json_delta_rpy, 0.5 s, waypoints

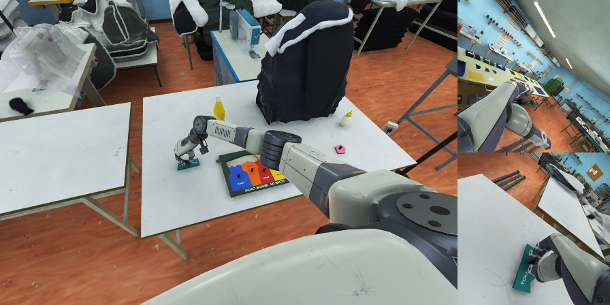R 636 -51 24, 0 0 -100, 22 97 0, 2, tips 15 39 124, 24 55 125, 6 56 125, -10 40 63, -21 39 57. L 211 649 634, 31 94 -15, 94 -33 -12, 96, tips 15 12 123, 21 -106 124, 4 -106 125, -13 -107 122, -28 -104 102. Head -24 52. Camera 119 -30 711, 56 -25 -79, -40 -92 0

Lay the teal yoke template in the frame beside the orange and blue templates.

{"right": {"position": {"x": 0.4, "y": 0.1, "z": 30.9}, "grip": 0.00, "thumb": {"thumb_x": 0.8, "thumb_y": 10.5, "thumb_z": -3.4}, "index": {"index_x": -1.3, "index_y": -4.5, "index_z": -1.5}, "middle": {"middle_x": 0.0, "middle_y": -4.9, "middle_z": -2.0}, "ring": {"ring_x": 0.1, "ring_y": 0.9, "ring_z": -5.3}, "little": {"little_x": 0.1, "little_y": 0.0, "little_z": -3.2}}, "left": {"position": {"x": -0.1, "y": 0.0, "z": 0.1}}, "head": {"pan": 0.1, "tilt": 0.0}}
